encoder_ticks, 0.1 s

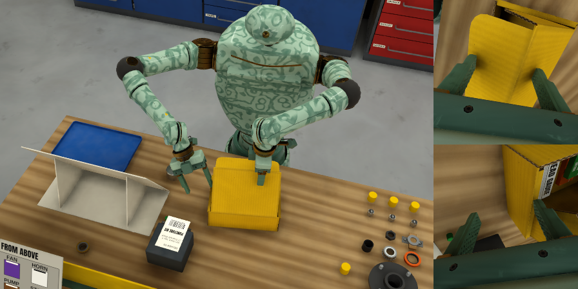R joints 121 46 -118 104 -92 48 30, 569 -151 82, 31 44 -84, -25 89 37, 75. L joints 130 9 -114 70 -84 105 -64, 542 48 189, -11 -2 -99, 99 13 -11, 80. Torso joints 251. Base. Camera 1490 83 1359, -65 -12 -75, -20 98 1
3422,2573,707,3236,1001,2594,2392,75,3530,2154,750,2841,1087,3248,1321,80,251,0,0,2048

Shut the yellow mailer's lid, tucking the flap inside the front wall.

3421,2556,694,3232,983,2598,2406,75,3505,2154,745,2845,1079,3222,1339,84,250,0,0,2048
